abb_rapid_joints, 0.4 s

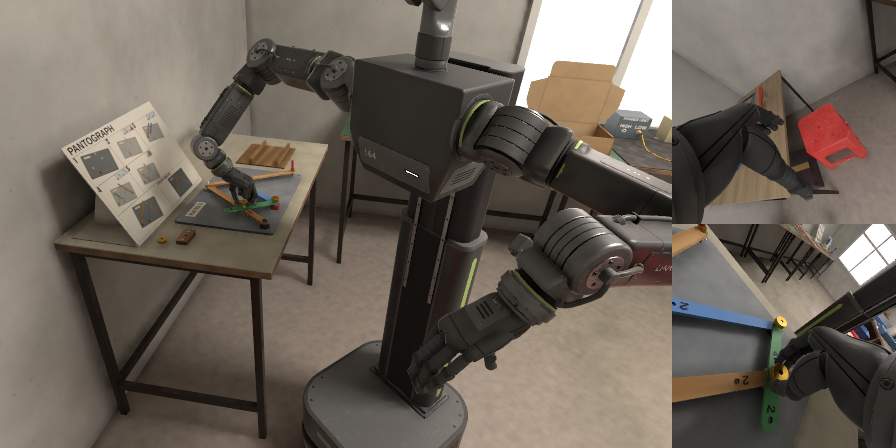R joints 44 93 -91 93 111 -76 -156, 190 -502 52, 0 0 -100, -82 57 0, 18, tips 12 23 104, 20 54 105, 5 54 106, -8 35 48, -18 35 44. L joints 131 104 -124 124 91 -63 -8, 398 371 278, 0 0 -100, -87 50 0, 81, tips 13 10 103, 18 -89 104, 3 -90 105, -11 -90 102, -24 -88 86. Torso joints 751. Base. Camera 765 539 699, -58 -63 -52, -76 65 6
T_ROB_R: MoveAbsJ [43.8,93.2,-90.8,93.4,110.6,-75.7,-155.9], vmax, fine, tool0;
T_ROB_R: g_MoveTo 18.1;
T_ROB_R: Set_thumb [12.5,23.2,104.2];
T_ROB_R: Set_index [20.0,53.5,105.0];
T_ROB_R: Set_middle [5.5,54.3,105.6];
T_ROB_R: Set_ring [-8.1,35.4,48.0];
T_ROB_R: Set_little [-18.3,34.9,44.0];
T_ROB_L: MoveAbsJ [130.6,103.8,-123.6,124.0,90.9,-63.3,-8.0], vmax, fine, tool0;
T_ROB_L: g_MoveTo 80.6;
T_ROB_L: Set_thumb [12.6,10.3,103.3];
T_ROB_L: Set_index [17.7,-89.1,104.2];
T_ROB_L: Set_middle [3.4,-89.6,105.2];
T_ROB_L: Set_ring [-10.5,-90.1,102.1];
T_ROB_L: Set_little [-23.7,-87.9,85.7];
Set_torso [750.5];
Set_base [0.0,0.0,0.0];

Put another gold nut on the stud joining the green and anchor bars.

T_ROB_R: MoveAbsJ [43.8,92.9,-90.6,93.4,110.5,-75.8,-155.6], vmax, fine, tool0;
T_ROB_R: g_MoveTo 3.1;
T_ROB_R: Set_thumb [13.4,31.8,101.9];
T_ROB_R: Set_index [19.8,50.3,104.1];
T_ROB_R: Set_middle [5.3,49.7,104.0];
T_ROB_R: Set_ring [-8.2,35.5,47.7];
T_ROB_R: Set_little [-18.1,35.0,44.1];
